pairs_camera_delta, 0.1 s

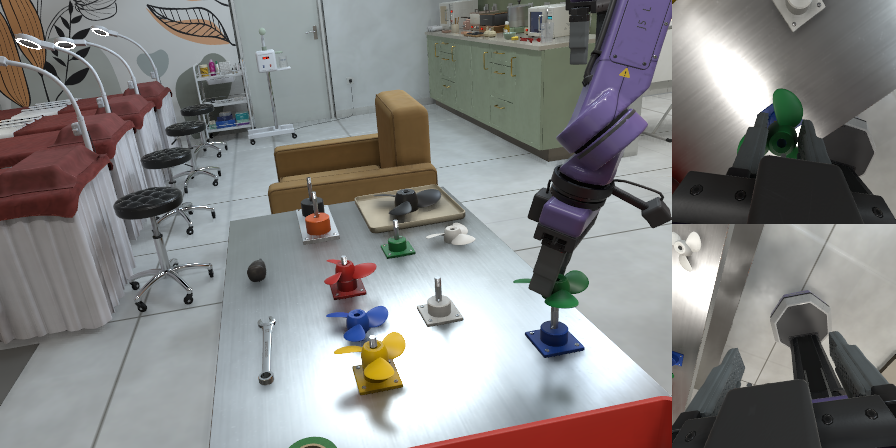R 472 -316 1024, 12 92 37, 72 -34 61, 94. L 283 71 740, -9 85 52, 61 -36 70, 35. Camera 1337, -12 -92 -37

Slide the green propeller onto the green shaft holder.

R: position x=+0 y=+0 z=+0 | L: position x=-7 y=-7 z=+14 rotation rx=+0.5 ry=+3.5 rz=+1.4 grip=-6
